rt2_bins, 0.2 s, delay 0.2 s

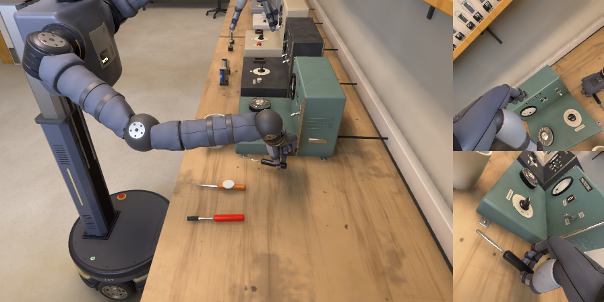R 698 -247 41, 18 -5 -98, 27 96 0, 10, tips 15 35 124, 24 61 125, 6 61 125, -10 40 62, -21 39 56. L 603 -38 380, 0 0 -100, -100 0 0, 96, tips 15 12 123, 21 -106 124, 4 -106 125, -13 -107 122, -28 -104 102. Camera 606 -1004 655, -7 79 -60, 100 8 -1

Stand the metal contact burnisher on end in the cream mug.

0 120 135 152 115 104 119 255 128 128 128 128 128 128 128 128 128 128 128 127 128 128 128 128 128 128 128 128 128 0 128 128 128 128 128 128 128 128 128 128 128 128 128 128 128
